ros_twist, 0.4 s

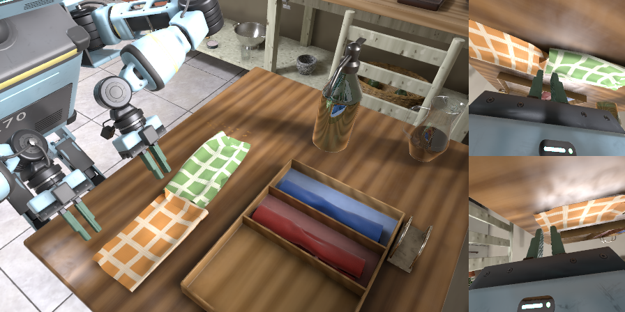R 476 -105 820, 71 -1 -71, 1 100 -1, 15. L 488 96 838, 54 0 -84, -8 99 -6, 16. Base. Camera 962 -244 1446, -43 56 -71, 80 60 0

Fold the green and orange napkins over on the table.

right_twist: {linear: {x: 0.000, y: -0.001, z: 0.010}, angular: {x: 0.00, y: 0.00, z: 0.00}}
right_gripper: {position: 0.015}
left_twist: {linear: {x: -0.001, y: 0.001, z: 0.010}, angular: {x: 0.00, y: 0.00, z: 0.00}}
left_gripper: {position: 0.016}
cmd_vel: {linear: {x: 0.000, y: 0.000}, angular: {z: 0.000}}
